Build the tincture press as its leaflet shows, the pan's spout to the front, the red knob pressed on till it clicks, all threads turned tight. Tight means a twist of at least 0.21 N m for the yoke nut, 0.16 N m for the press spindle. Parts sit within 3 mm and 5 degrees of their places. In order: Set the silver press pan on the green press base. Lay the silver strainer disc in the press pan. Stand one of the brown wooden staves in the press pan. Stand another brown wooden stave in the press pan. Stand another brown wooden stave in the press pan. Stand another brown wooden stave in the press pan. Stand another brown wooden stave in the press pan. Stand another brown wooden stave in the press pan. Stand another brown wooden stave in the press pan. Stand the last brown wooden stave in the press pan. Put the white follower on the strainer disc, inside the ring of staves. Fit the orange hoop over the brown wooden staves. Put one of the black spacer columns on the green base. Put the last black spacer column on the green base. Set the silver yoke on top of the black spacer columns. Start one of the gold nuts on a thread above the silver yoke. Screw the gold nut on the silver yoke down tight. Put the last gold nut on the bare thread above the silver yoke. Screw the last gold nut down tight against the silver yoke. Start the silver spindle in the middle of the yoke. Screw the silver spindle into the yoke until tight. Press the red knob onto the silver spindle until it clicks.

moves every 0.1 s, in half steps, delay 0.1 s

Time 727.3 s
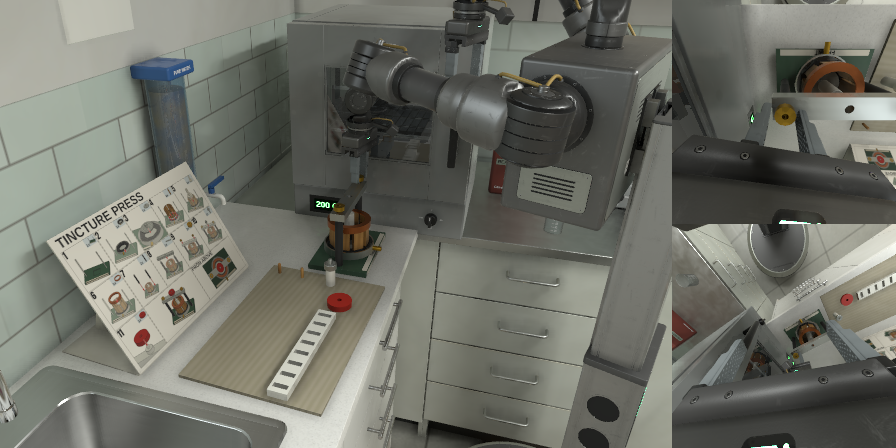C527 R568573546500600500440500420110e608495597 L516646587500600500450500413034e519562528

hold
hold
hold
hold
L501500502502546499500e502486499
L501500502502590499500
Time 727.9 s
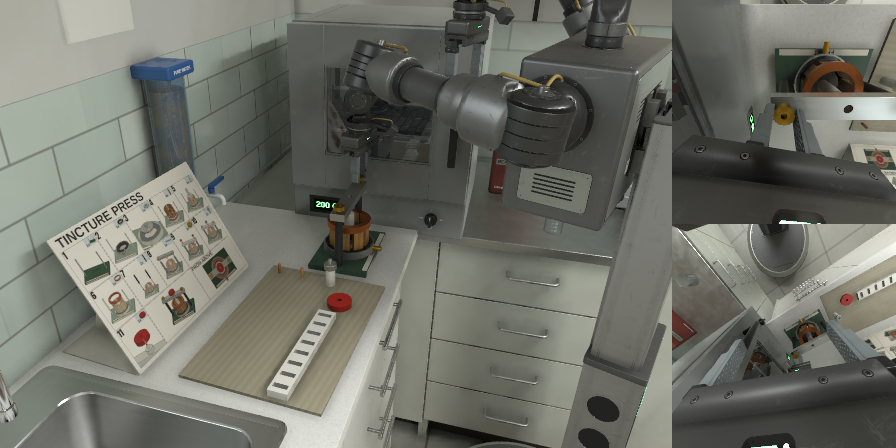C527 R568573546500600500440500420110e608495597 L515646587500600500450499413027e519562528

L501500502500618500500
L501500502500618500500
L501500502500618500500e506472500
L501500502500620500500
L501500502500618500500
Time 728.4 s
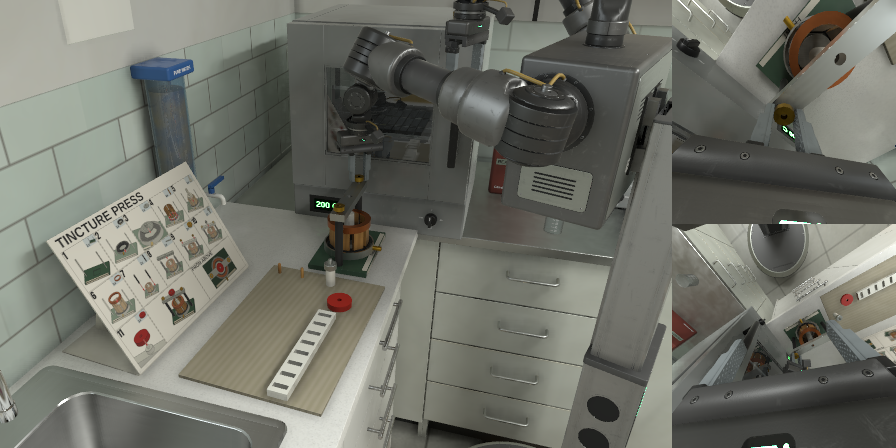C527 R568573545500600500440500420110e607494597 L515646587500600500401500484027e520556528

L501500502500620500500e504486501
L501500502500620500500e503494501
L501500502500620500500e500500500
L501500502500620500500e503502503
L501500502500620500500e500502500
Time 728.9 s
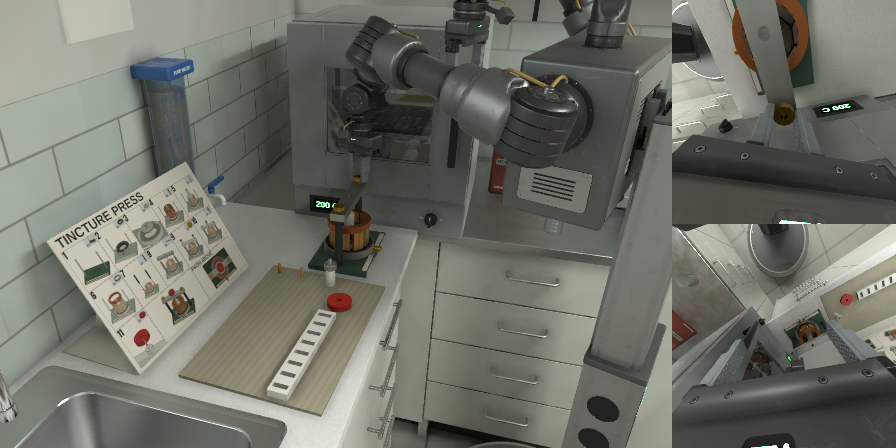C527 R568573545500600500440500420110e608494597 L515646587500600500434500575027e521552528

L501500502500618500500e500500500
L501500502500618500500e501504502
L501500502500620500500
L501500502500618500500e503502503
L501500502500618500500e503502503
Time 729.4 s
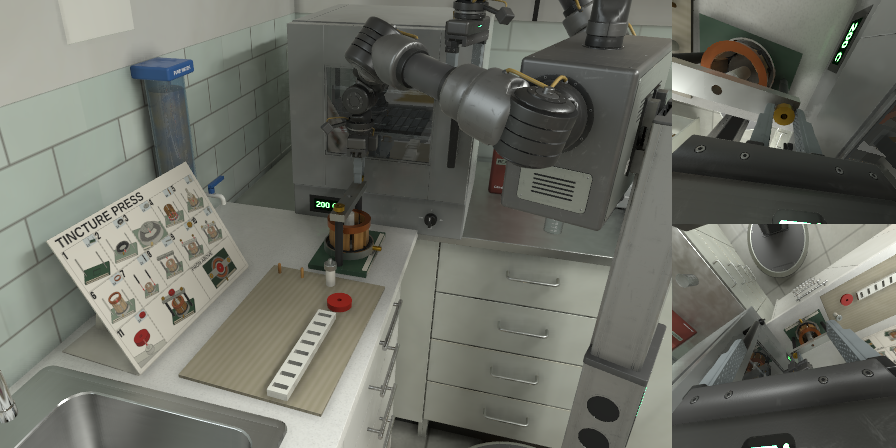C527 R568573545500600500440500420110e608495597 L515646587500600500530500596027e521552528

L501500502500612500500e501506502
L501500502500574500500
L501500502500524500510
L501500502500462500507
L501500502500414500500
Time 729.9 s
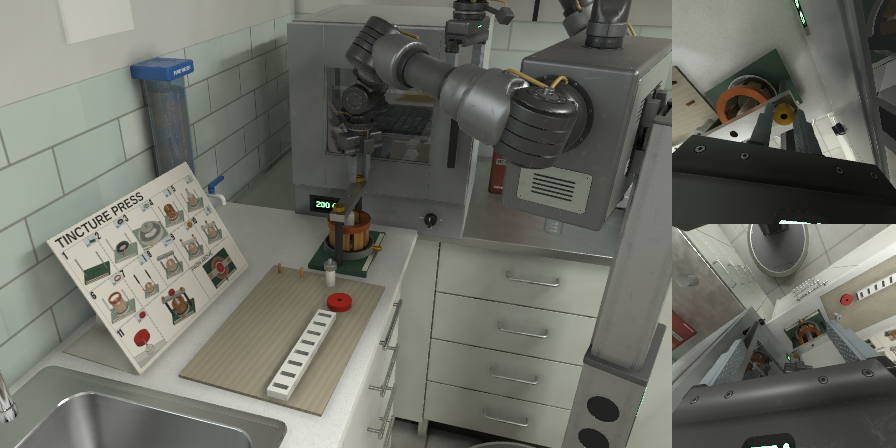C527 R568573545500600500440500420110e608495597 L516646587500600500585500552031e521553528

L500500500500386500500
L499500498500380500500
L499500498500380500500e496522499
L499500498498382501500e498512501
L500500500498382501500e501504502
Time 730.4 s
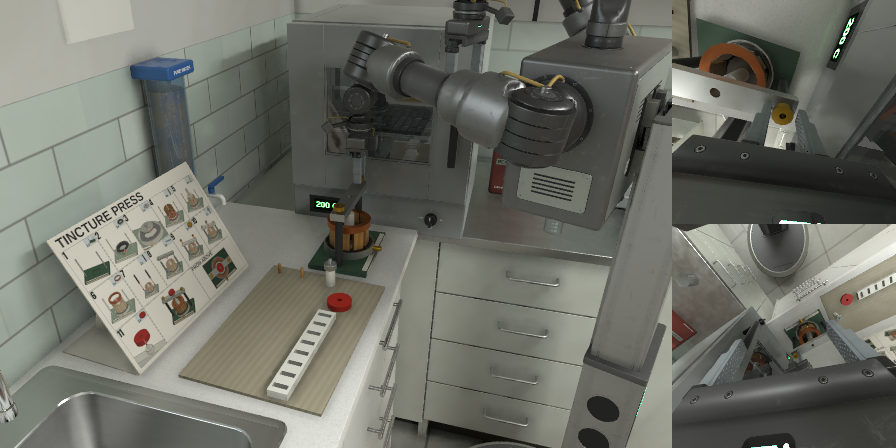C527 R568573546500600500440500420110e608495597 L516646587500600500515500599034e519558528

L503500501500380500500e500500500
L502500499500382500500e503498501
L499500498500382500500e500502500
L499500498500382500500e500500500
L500500500500382500500e500498500
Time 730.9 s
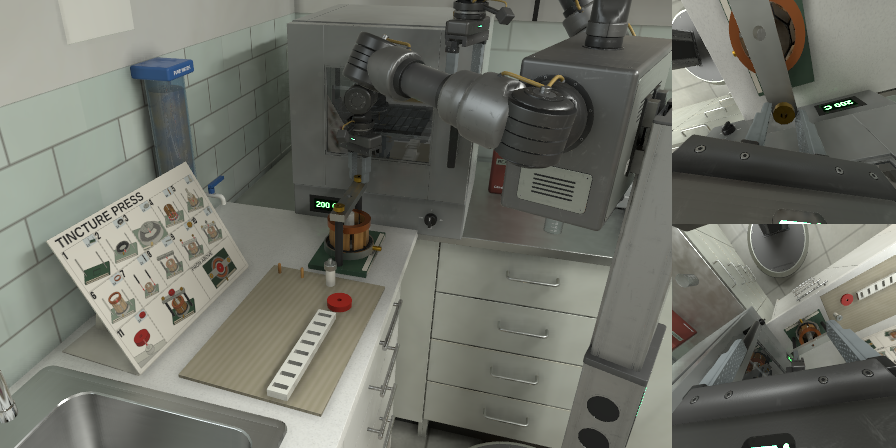C527 R568573546500600500440500420110e608495597 L516646587500600500424500565034e519559528

L500500500500382500500e500498500
L503500501500382500500e497502499
L502500499500380500500e500502500
L500500500500382500500e500500500
L499498498500382500500
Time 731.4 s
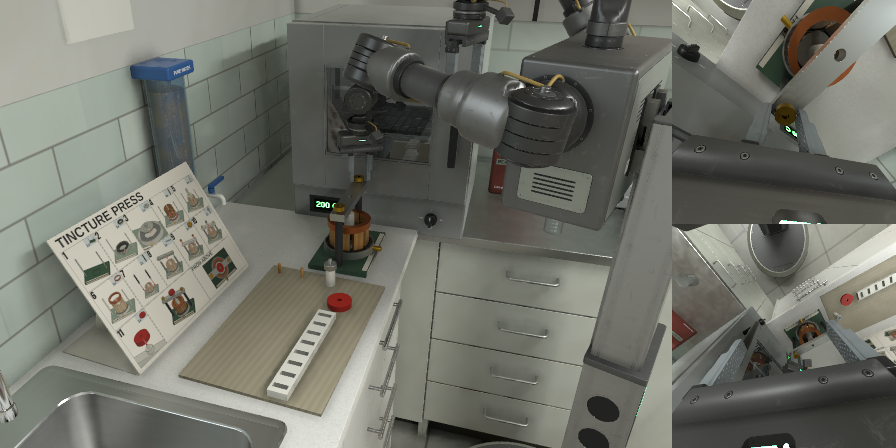C527 R568573546500600500440500420110e608495597 L516646587500600500405500470034e519559528

L500500500500390500500
L500500500500424500500
hold
L500500500502494499500
L500500500502500499484
